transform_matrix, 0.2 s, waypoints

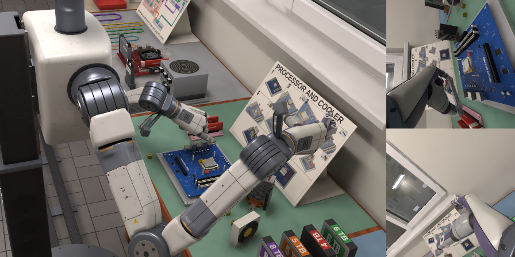R 499 -393 410, 46 88 -10, 89 -46 -1, 96, tips 15 -12 123, 21 106 124, 4 106 125, -13 107 122, -28 104 102. L 441 1 97, 57 37 -73, -55 84 -1, 58, tips 15 3 125, 15 -96 127, 6 -45 63, -11 -42 56, -22 -42 50. Camera -166 -1168 1008, 37 74 -56, 92 -39 8
right matrix: 0.055 0.886 0.461 0.499 0.081 -0.464 0.882 -0.393 0.995 -0.011 -0.097 0.410; gripper: 0.096; thumb: 0.015 -0.012 0.123; index: 0.021 0.106 0.124; middle: 0.004 0.106 0.125; ring: -0.013 0.107 0.122; little: -0.028 0.104 0.102
left matrix: -0.611 -0.548 0.572 0.441 -0.407 0.837 0.366 0.001 -0.679 -0.009 -0.734 0.097; gripper: 0.058; thumb: 0.015 0.003 0.125; index: 0.015 -0.096 0.127; middle: 0.006 -0.045 0.063; ring: -0.011 -0.042 0.056; little: -0.022 -0.042 0.050

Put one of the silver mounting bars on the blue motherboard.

left matrix: -0.665 -0.402 0.630 0.453 -0.305 0.915 0.263 -0.019 -0.682 -0.017 -0.731 0.096; gripper: 0.043; thumb: 0.015 -0.006 0.126; index: 0.016 -0.086 0.128; ring: -0.011 -0.043 0.056; little: -0.021 -0.041 0.051
